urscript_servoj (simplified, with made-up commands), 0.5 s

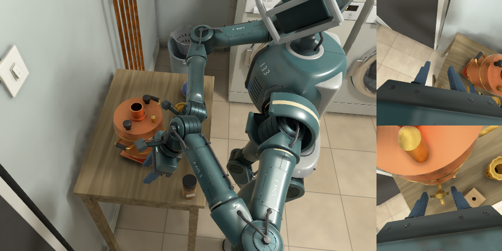R joints 81 -12 -100 89 -123 92 113, 390 137 144, 44 -6 -89, -14 -99 0, 57. L joints 116 89 -104 139 71 -88 -109, 375 364 294, 46 19 -87, 38 -93 -1, 44. Torso joints 442. Base. Camera 160 772 1074, 15 -60 -79, -96 -26 2
right: servoj([1.4140, -0.2173, -1.7513, 1.5524, -2.1552, 1.5992, 1.9652])
right: rq_move(123)
left: servoj([2.0230, 1.5589, -1.8212, 2.4209, 1.2309, -1.5342, -1.9095])
left: rq_move(153)
set_torso([0.442])
set_base([0.000, 0.000, 0.0000])

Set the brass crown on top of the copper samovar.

right: servoj([1.4788, -0.1611, -1.6833, 1.7385, -2.1048, 1.6854, 1.9957])
left: servoj([2.0229, 1.5568, -1.8209, 2.4211, 1.2314, -1.5353, -1.9076])
